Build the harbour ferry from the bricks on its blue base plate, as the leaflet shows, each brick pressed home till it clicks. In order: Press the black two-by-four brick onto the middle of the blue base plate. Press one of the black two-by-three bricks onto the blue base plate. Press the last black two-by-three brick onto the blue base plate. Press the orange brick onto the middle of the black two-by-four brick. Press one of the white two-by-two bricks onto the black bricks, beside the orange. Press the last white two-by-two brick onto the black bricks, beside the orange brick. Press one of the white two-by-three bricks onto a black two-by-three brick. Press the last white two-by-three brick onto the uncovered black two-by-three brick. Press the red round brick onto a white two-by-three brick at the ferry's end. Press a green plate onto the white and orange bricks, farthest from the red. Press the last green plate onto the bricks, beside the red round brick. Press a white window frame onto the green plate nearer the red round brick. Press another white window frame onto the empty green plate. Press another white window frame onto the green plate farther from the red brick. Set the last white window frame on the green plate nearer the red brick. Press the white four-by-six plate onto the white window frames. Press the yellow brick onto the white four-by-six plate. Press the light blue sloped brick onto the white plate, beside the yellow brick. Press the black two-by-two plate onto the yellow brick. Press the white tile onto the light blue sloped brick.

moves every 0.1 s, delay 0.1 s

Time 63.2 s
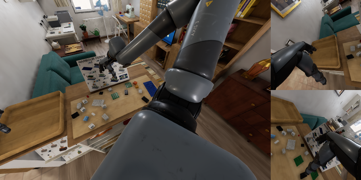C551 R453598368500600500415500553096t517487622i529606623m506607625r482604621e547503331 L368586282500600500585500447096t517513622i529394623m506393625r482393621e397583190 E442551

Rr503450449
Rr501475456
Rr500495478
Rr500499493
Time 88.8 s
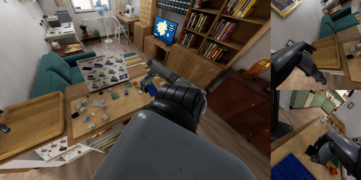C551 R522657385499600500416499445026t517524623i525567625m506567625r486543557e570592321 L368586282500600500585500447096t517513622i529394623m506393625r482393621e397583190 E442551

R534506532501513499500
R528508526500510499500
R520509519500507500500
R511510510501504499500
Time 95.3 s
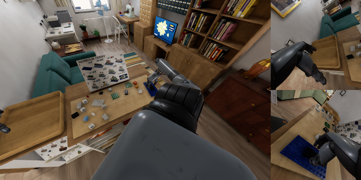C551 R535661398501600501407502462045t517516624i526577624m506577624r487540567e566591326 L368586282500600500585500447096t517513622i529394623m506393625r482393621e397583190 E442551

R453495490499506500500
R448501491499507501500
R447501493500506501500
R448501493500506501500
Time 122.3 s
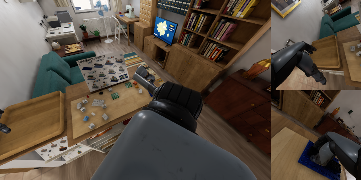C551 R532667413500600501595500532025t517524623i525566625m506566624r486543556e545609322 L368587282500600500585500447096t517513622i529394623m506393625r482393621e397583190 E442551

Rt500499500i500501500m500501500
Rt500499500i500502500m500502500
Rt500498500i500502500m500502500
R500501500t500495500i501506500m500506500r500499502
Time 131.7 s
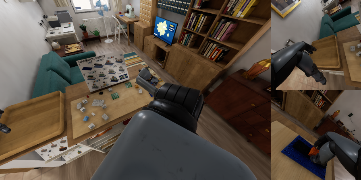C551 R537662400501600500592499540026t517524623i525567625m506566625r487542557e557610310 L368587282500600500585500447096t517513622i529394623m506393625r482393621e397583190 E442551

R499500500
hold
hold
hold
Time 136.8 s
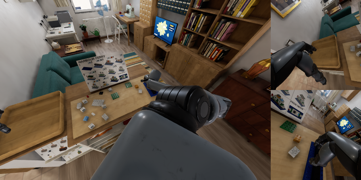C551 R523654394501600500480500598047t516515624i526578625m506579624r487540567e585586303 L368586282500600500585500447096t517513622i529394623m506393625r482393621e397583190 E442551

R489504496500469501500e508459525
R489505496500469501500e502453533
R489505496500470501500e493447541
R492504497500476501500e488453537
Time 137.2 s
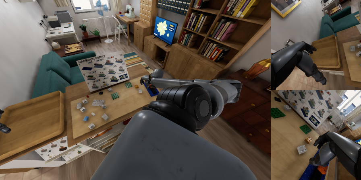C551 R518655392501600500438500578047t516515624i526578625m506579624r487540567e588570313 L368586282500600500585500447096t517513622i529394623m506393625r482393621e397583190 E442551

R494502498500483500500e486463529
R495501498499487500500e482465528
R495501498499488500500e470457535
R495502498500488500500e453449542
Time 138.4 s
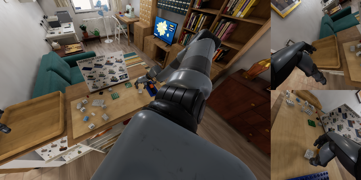C551 R510659389500600501400500509047t516515624i526578625m506579624r487540567e563542343 L368586282500600500585500447096t517513622i529394623m506393625r482393621e396583190 E442551

hold
R501500499
hold
R500500500
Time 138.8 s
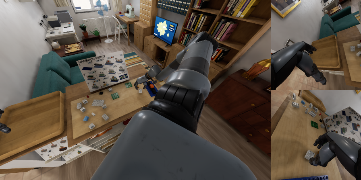C551 R510659389500600500400500504047t516515624i526578625m506579624r487540567e563544343 L368587282500600500585500447096t517513622i529394623m506393625r482393621e397583190 E442551

hold
hold
hold
hold
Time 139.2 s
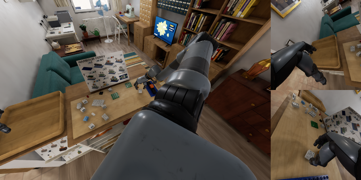C551 R510659389500600500400500504047t516515624i526578625m506579624r487540567e563544343 L368587282500600500585500447096t517513622i529394623m506393625r482393621e397583190 E442551

hold
hold
R500509501
R500518501500499501500
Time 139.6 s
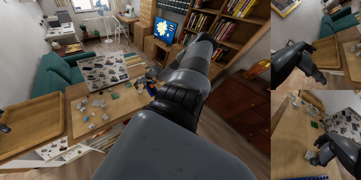C551 R510659389500600500400500504047t516515624i526578625m506579624r487540567e563544343 L368587282500600500585500447096t517513622i529394623m506393625r482393621e397583190 E442551

R500520500
R500518500
R500513500
R500508500 L500500499
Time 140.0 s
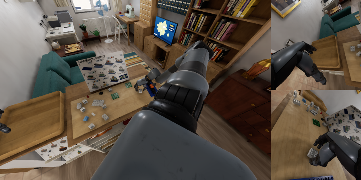C551 R510667389499600500400499503047t516515624i526578625m506579624r487540567e564553343 L368587282500600500585500447096t517513622i529394623m506393625r482393621e397583190 E442551

R500504500
hold
hold
Rt500503500i500497500m500498500
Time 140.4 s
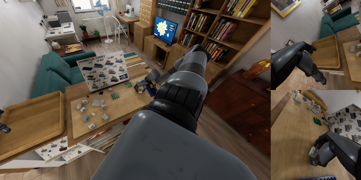C551 R510670389499600500400499503047t516515624i526578625m506579624r487540567e564555343 L368587282500600500585500447096t517513622i529394623m506393625r482393621e397583190 E442551

Rt500505500i500495500m500495500
Rt500505500i500495500
Rt500505500i499495500m500495500
Rt500504500i499494500m500496500
Rt500504500i499494500m500496500
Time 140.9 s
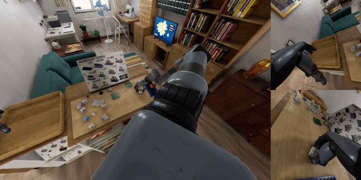C551 R510669389499600500400499503037t516520624i526573625m506574624r487540567e564555343 L368587282500600500585500447096t517513622i529394623m506393625r482393621e397583190 E442551

Rt500504500i499494500m500496500
Rt500504500i499494500m500496500
Rt500499500i500499500m500496501
Rm500495500
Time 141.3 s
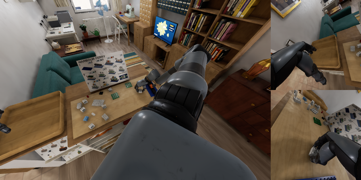C551 R510669389499600500400499503029t516523624i525568625m506569624r487540567e564555343 L368587282500600500585500447096t517513622i529394623m506393625r482393621e397583190 E442551

Rt501508498i500494498m500498499r500500499
Rt502517497i499491498m500497498r500500497
Rt502523494i499489497m500495497
Rt502521495m500493497r500500497
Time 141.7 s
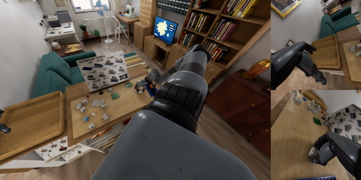C551 R510669389499600500400499503027t516523624i525566625m506567624r487541566e564555343 L368587282500600500585500447096t517513622i529394623m506393625r482393621e397583190 E442551

Ri499488497m500492497r500500497
hold
Rr500500497
R500499500
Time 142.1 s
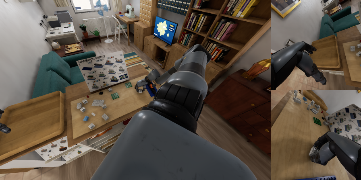C551 R510669389499600500400499503026t516524623i525566625m506568624r487541562e564555343 L368587282500600500585500447096t517513622i529394623m506393625r482393621e397583190 E442551

R501493500r500500497
R503486500500499500500
R511480500500496500500
R521476501500492500500t503519495r500501498
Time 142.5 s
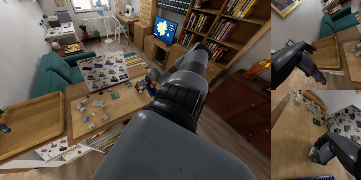C551 R510667389499600500400499502026t516524623i525566625m506568624r487541559e564552343 L368587282500600500585500447096t517513622i529394623m506393625r482393621e397583190 E442551

R533474502500489500500
R541474502500486501500
R545479502500485501500r500502499
R545486503500485500500
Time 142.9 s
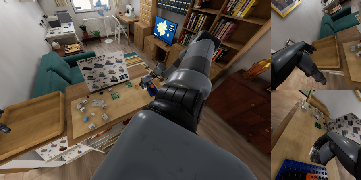C551 R523656390499600501401499487026t516524623i525566625m506567624r487542557e563541343 L368587282500600500585500447096t517513622i529394623m506393625r482393621e397583190 E442551

R538495503499487500500
R528504502499490500500
R516509500
R506510500500498500500
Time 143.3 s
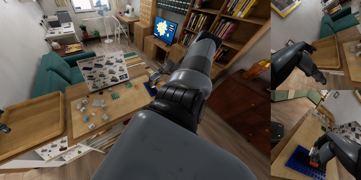C551 R538653391498600500405498469026t516524623i525566625m506567624r486543556e565543342 L368587282500600500585500447096t517513622i529394623m506393625r482393621e397583190 E442551

R501507500
hold
hold
hold
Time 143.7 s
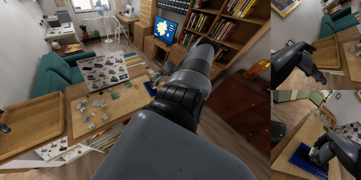C551 R540656391498600500406498467026t516524623i525566625m506567624r486543556e566547342 L368587282500600500585500447096t517513622i529394623m506393625r482393621e397583190 E442551

hold
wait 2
R501505500499501499500
R501511501498501498500
R501513501
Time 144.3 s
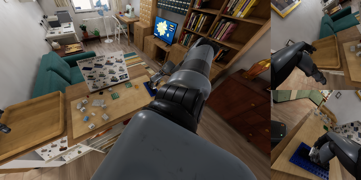C551 R541657391499600499405499468026t516524623i525566625m506567624r486543556e566548342 L368587282500600500585500447096t517513622i529394623m506393625r482393621e397583190 E442551

R500511501
R500508500
R500506500
hold
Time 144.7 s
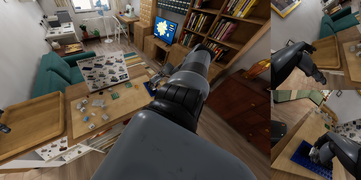C551 R540662391500600498405499468026t516524623i525566625m506567624r486543556e566554341 L368587282500600500585500447096t517513622i529394623m506393625r482393621e397583190 E442551

R500501501
R499501502
hold
R498501500
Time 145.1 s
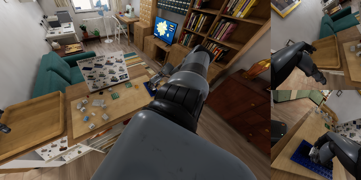C551 R540662392500600498405499468026t516524624i525566625m506567624r486543556e566555342 L368587282500600500585500447096t517513622i529394623m506393625r482393621e397583191 E442551

hold
R500500498
R501500498
R501500500
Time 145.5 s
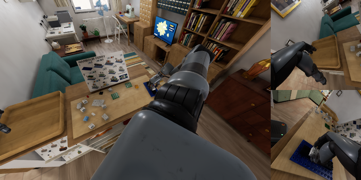C551 R540662391500600498405499468026t516524623i525566625m506567624r486543556e566555341 L368587282500600500585500447096t517513622i529394623m506393625r482393621e397583190 E442551

hold
R500500501
hold
hold
hold
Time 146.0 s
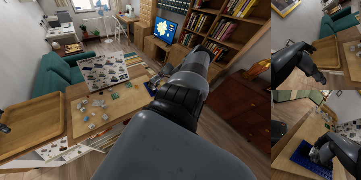C551 R540662392500600498405499468026t516524623i525566625m506567624r486543556e566555341 L368587282500600500585500447096t517513622i529394623m506393625r482393621e397583190 E442551

hold
R500502500t505528491i499483495m500488496r500499501
R500505500t506535487i498480493m500485494
R500507500t506536486i498479492
R500509500500500499500t505537486m500484494
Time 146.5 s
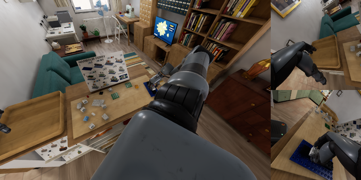C551 R540663392500600498405499468025t516525623i525566625m506567624r486542557e566556342 L368587282500600500585500447096t517513622i529394623m506393625r482393621e397583191 E442551

R500511500r500501499
R500511500
hold
hold
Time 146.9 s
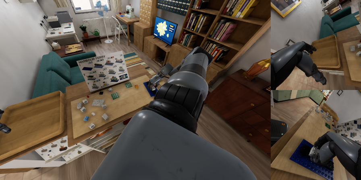C550 R540664393500600499405500468025t516524624i525565625m506566624r486543556e566557343 L368587282500600500585500447096t517513622i529394623m506393625r482393621e397583192 E442551

hold
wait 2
R501506500
R501502500t503529491i499485496m500488496
R501501500t501510498i500495499m500496499
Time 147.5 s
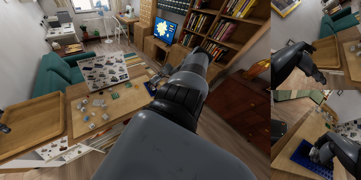C551 R540663392501600499405500468025t516524624i525565625m506566624r486543556e566557342 L368587282500600500585500447096t517513622i529394623m506393625r482393621e397583191 E442551

Rt500499500i500501500m500500499
Rt500499500m500501500
Rt500498500i500501500m500501500
R501501500t500498500i500502500m500502500 L500500501
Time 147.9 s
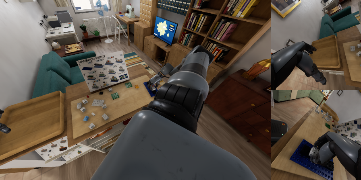C551 R540663392501600498405500468029t516522624i525567625m506568624r486543556e566556342 L368586282500600500585500447096t517513622i529394623m506393625r482393621e397583191 E442551

R501501500t500496500i501507500m500506500r500499502
Rt501493499i501511499m500511500r500498505
Rt501495500i501508500m500508501r500497506
Rt501498500r500498507
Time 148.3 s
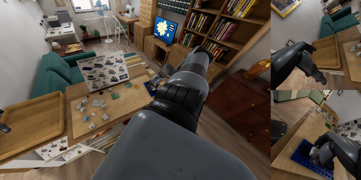C551 R541664392501600498405500468042t516517623i526575625m506576624r487542559e566556341 L368586282500600500585500447096t517513622i529394623m506393625r482393621e397583190 E442551

Rr500499505
R499500500m500499500r500500504 L500500499
hold
hold
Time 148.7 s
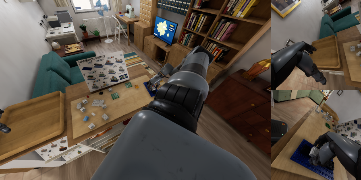C551 R540664392501600498405500468045t517516624i526578625m506578625r487540566e566556341 L368586282500600500585500447096t517513622i529394623m506393625r482393621e397583190 E442551

Rr500500501
hold
Re505505496
Re509510492
Re509511492 L500500500
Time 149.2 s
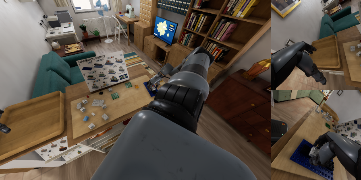C551 R540663392501600498405500468045t517516624i526578625m506577625r487540567e567557341 L368586282500600500585500447096t517513622i529394623m506393625r482393621e397583190 E442551

Re508511492
R500500500e507511492
Re507512491
Re506513492
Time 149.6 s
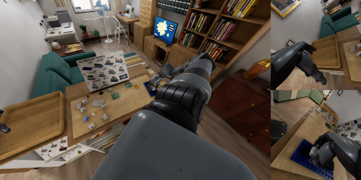C551 R540663392501600498405500468045t517516624i526578625m506577625r487540567e570561337 L368586282500600500585500447096t517513622i529394623m506393625r482393621e397583190 E442551

R500494500t500499500i500501500m500501500e506505493
R501486500e506493496
R496478500500504500500e508481496
R488473501500509500500
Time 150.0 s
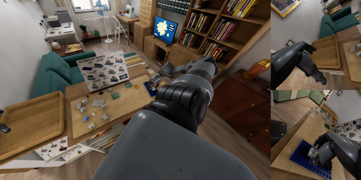C551 R540660392501600498405500468046t517515624i526578625m506578625r487540567e573563335 L368586282500600500585500447096t517513622i529394623m506393625r482393621e397583190 E442551

R478478503500517500500
R468489503500524500500
R463498502500528501500
R462501502501530501500
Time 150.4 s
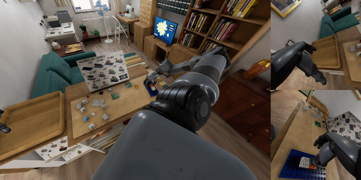C551 R530653393501600498400501496046t517515624i526578625m506578625r487540567e576553333 L368587282500600500585500447096t517513622i529394623m506393625r482393621e397583190 E442551

R462502501501531500500
R461502499500530500500
R461503497500530501500
R461503497501530500500
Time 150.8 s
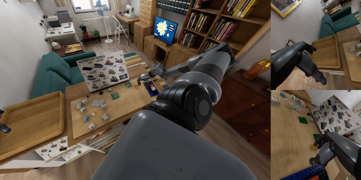C551 R513654393500600498408501540046t517515624i526578625m506578625r487540567e577549333 L368587282500600500585500447096t517513622i529394623m506393625r482393621e397583190 E442551

R461503498501530500500
R461503499501530500500
R462503500501530500500
R462502501501530500500
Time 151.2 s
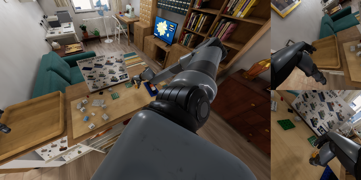C551 R497655392499600499434500575046t517515624i526578625m506578625r487540567e570547338 L368587282500600500585500447096t517513622i529394623m506393625r482393621e397583190 E442551

R463502501501530500500
R463503500500530499500
R462503500500530499500
R460503499500529499500
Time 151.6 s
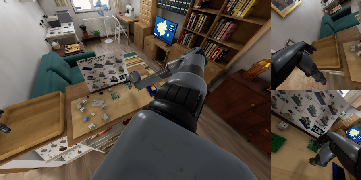C551 R481656393499600500474500597046t517515624i526578625m506578625r487540567e563558343 L368587282500600500585500447096t517513622i529394623m506393625r482393621e397583190 E442551

R460503500500529500500
R460503500500530500500
R460503500500530499500
R460504499500530499500
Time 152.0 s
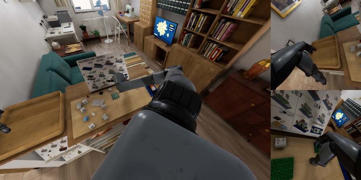C551 R465657392499600500518500598046t517515624i526578625m506578625r487540567e549581344 L368587282500600500585500447096t517513622i529394623m506393625r482393621e397583190 E442551

R460503500500529499500
R460503500500529499500e433519495
R461503500500529500500
R462503500500528500500
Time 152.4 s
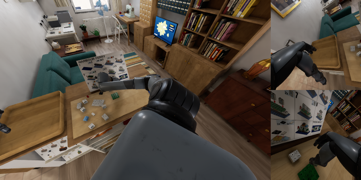C551 R448658393500600500558500581046t517515624i526578625m506578625r487540567e522594342 L368586282500600500585500447096t517513622i529394623m506393625r482393621e397583190 E442551

R468502499500524499500
R476501499500518499500
R487501499501511500500
R495500500
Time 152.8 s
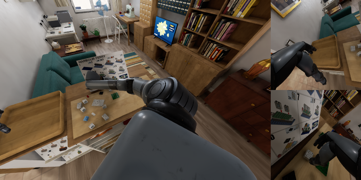C551 R436659392500600500581500559046t517515624i526578625m506578625r487540567e497594337 L368587282500600500585500447096t517513622i529394623m506393625r482393621e397583190 E442551

R501500501 L502499501
hold
R501500500
R499500499 L499500499
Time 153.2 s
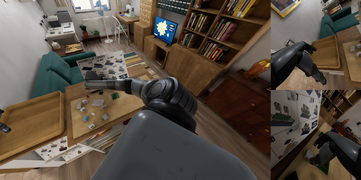C551 R436659393500600501582500557046t517515624i526578625m506578625r487540567e494594336 L368586282500600500585500447096t517513622i529394623m506393625r482393621e396583190 E442551

hold
hold
hold
R500501500
R499508501499500500500
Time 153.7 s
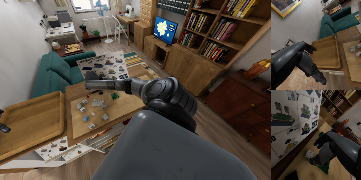C551 R436659392500600501582500557046t517515624i526578625m506578625r487540567e494594336 L368586282500600500585500447096t517513622i529394623m506393625r482393621e397583190 E442551

R499516502
R499519501
R499518500
R500513500
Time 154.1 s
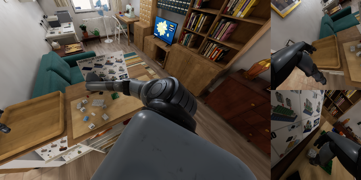C551 R435665393500600500582500557046t517515624i526578625m506578625r487540567e491594334 L368586282500600500585500447096t517513622i529394623m506393625r482393621e397583190 E442551

R500508500
R500504500
hold
hold
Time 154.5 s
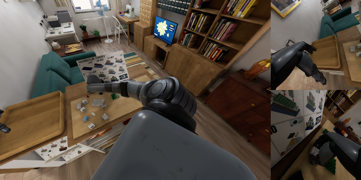C551 R435669393500600500582500557046t517515624i526578625m506578625r487540567e488594332 L368586282500600500585500447096t517513622i529394623m506393625r482393621e397583190 E442551

Rt500503500i500497500m500497500
Rt500505500i499495500m500495500
Rt500505500i499495500m500495500
Rt500505500i499494500m500495500
Rt500504500i499494500m500495500
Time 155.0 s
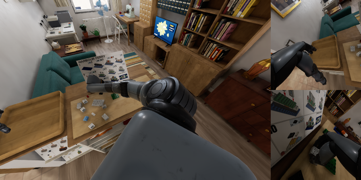C551 R435669393500600500582500557038t517519624i526574625m506574625r487540567e488595332 L368586282500600500585500447096t517513622i529394623m506393625r482393621e397583190 E442551

Rt500504500i499494500m500495500
Rt500504500i499494500m500494500
Rt500501500i499494500m500494500
Rt500503499i500497499m500498499
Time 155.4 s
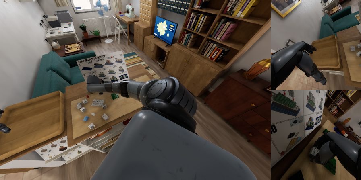C551 R435669393500600500582500557029t517522624i525568625m506569625r487540567e488595332 L368586282500600500585500447096t517513622i529394623m506393625r482393621e397583190 E442551

Rt501511497i500495498m500497498r500500498
Rt502520495i499493497m500495497r500500497
Rt502520495i499491497m500493497
Rm500492497r500500497
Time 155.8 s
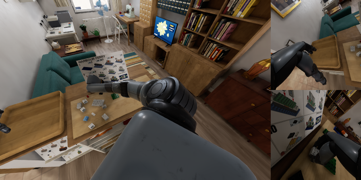C551 R435669393500600500582500557027t517524623i525567625m506568624r487540565e488595332 L368586282500600500585500447096t517513622i529394623m506393625r482393621e397583190 E442551

Rr500500497
hold
Rr500500497
hold
